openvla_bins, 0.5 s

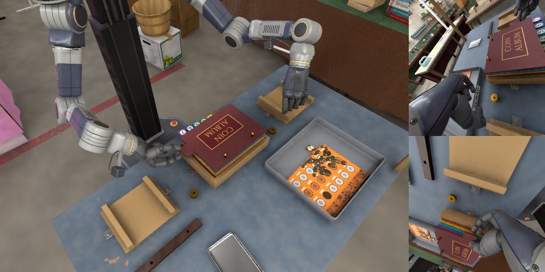R -84 48 780, 95 -18 26, -8 65 76, 20, tips 15 30 124, 24 64 126, 6 65 125, -10 40 62, -22 40 57. L 265 -97 852, 2 61 79, 23 -77 59, 21, tips 16 -21 107, 17 -71 107, 6 -43 73, -10 -40 65, -21 -39 59. Base. Camera 727, -2 -62 -79

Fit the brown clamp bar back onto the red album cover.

113 148 97 84 94 105 51 128 128 128 128 128 128 128 128 128 128 128 130 128 128 129 127 130 130 128 128 128 62 128 136 130 126 120 131 128 128 130 128 128 130 128 128 129 128 128 128
